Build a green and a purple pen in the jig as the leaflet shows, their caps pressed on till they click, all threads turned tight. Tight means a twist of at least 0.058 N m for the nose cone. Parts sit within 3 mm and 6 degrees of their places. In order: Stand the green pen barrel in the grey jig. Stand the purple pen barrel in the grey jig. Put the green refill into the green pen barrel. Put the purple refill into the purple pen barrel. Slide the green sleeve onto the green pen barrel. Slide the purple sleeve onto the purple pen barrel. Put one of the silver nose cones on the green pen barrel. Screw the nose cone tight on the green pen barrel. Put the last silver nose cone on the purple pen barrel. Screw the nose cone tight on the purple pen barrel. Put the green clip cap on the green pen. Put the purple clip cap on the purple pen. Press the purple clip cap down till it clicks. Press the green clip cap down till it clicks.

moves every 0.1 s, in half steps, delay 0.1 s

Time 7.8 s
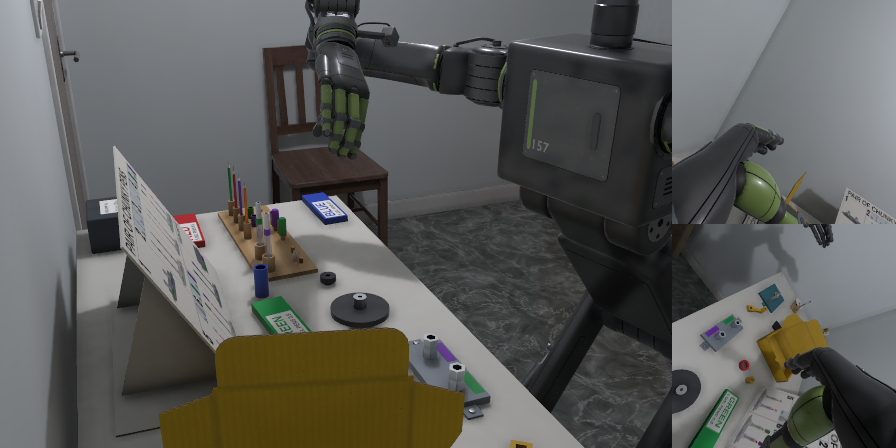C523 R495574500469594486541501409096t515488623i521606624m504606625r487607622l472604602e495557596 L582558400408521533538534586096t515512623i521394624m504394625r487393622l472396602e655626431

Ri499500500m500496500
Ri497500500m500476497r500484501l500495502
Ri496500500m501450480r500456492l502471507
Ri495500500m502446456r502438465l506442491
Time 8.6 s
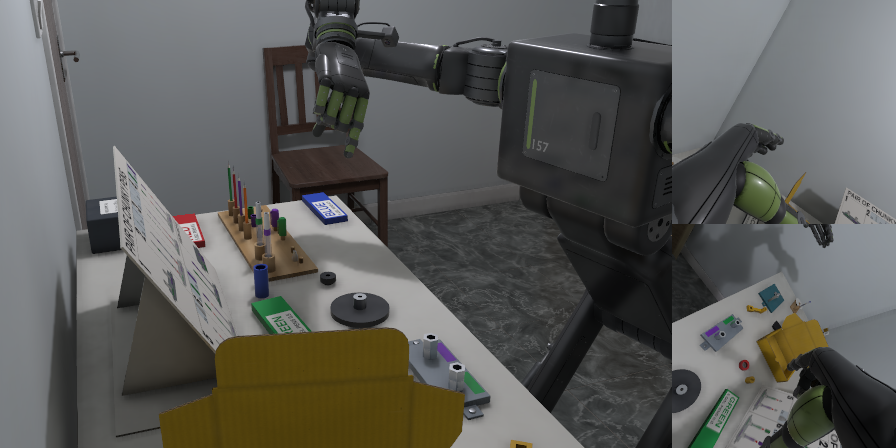C523 R495574500469594486541500409072t515488623i515605624m506544578r490540570l479538565e495557596 L582558400408521533538534586096t515512623i521394624m504394625r487393622l472396602e655626431

Rr500500498l501500498
Rr500500498l501500498
R498500505t500507502i500488502r500501497l500501497 L500504504497500499500
R489510521499500503500t500512502i500483502 L488522515490504497500
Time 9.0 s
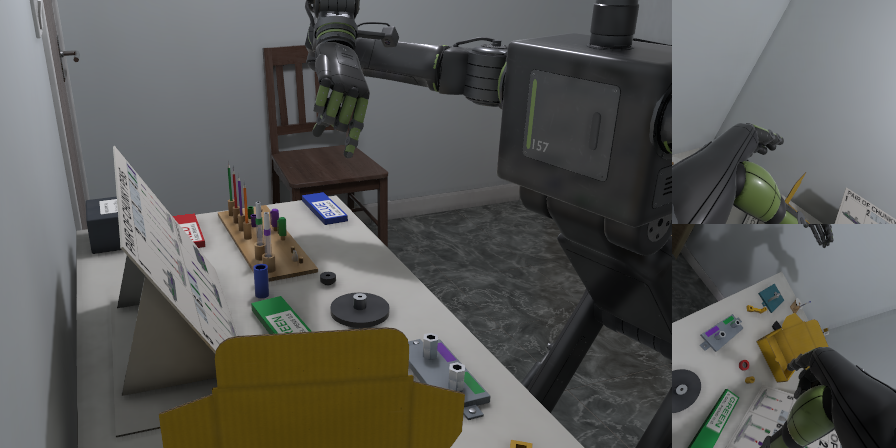C523 R495574500469594486541501409069t515489623i515602624m506544574r490540568l479538561e495557596 L582558400408521533538534586096t515512623i521394624m504394625r487393622l472396602e655626432

R476520539498500505500t500511501i500485501 L479544529482510496500
R462530559495500508500t500511500i500489500 L469564543474514493500
R452536573495498510500t500509500i500489500 L461578551467516491500
R451540580494498513500t500510500i500489500 L460584553464516490500
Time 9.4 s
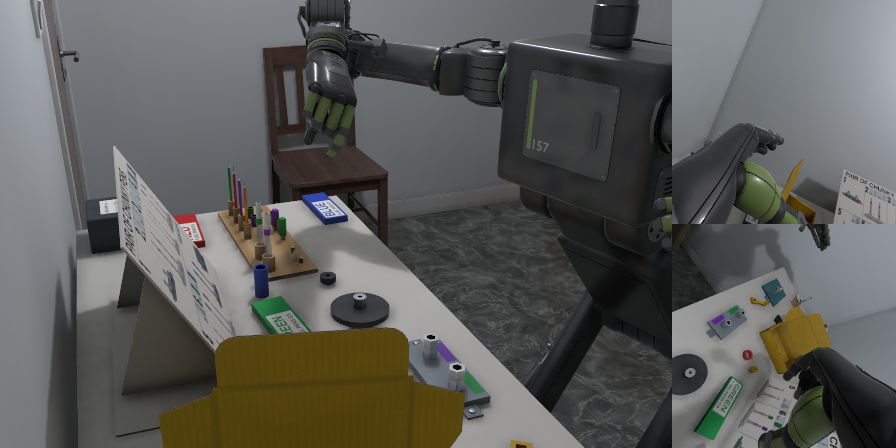C523 R488580511463592484541500409045t515504625i515583626m506544574r490540567l479539560e502561609 L576572408412532536548546575096t515512623i521394624m504394625r487393622l472396602e652632442

R451542580492498514500t500510500i500489500 L460586553464516490500
R450542578493498515500t500509500i500488500 L460588553464516490500
R450542578493498515500t500509500i500489500 L459586551464518488500
R449542576493498515500t500509500i500494500 L460584549464518488500e495512549
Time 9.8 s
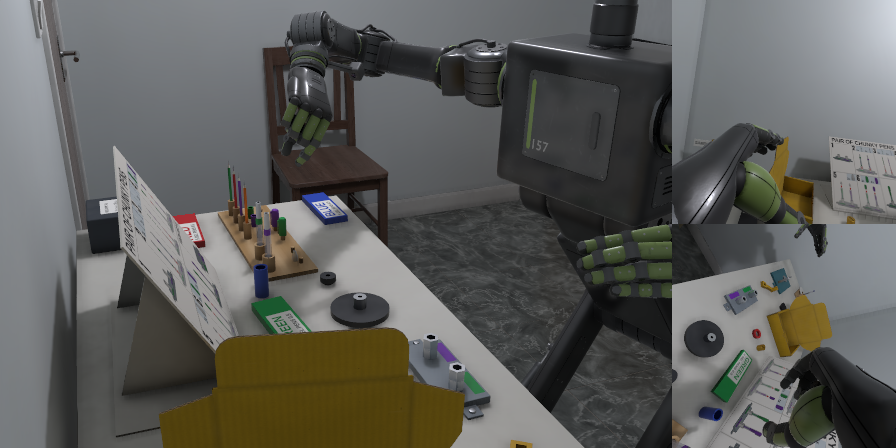C523 R476589528454586478543500410026t515516625i515569626m506544574r490540567l479539560e517562625 L567591420420548536560559554096t515512623i521394624m504394625r487393622l472396602e651637456

R449542576493498515500t500510500i500496500 L463582544464516490500
R449542574493498515500t500501499i500497499 L468568533469514492500
R450544572494500513500t501510497i502487496m500500498r500500498l500500498 L471558519476512492500
R457552563494500513500t500505500i499500500m500499500r500500499l501500500e532500518 L467564508e509500512
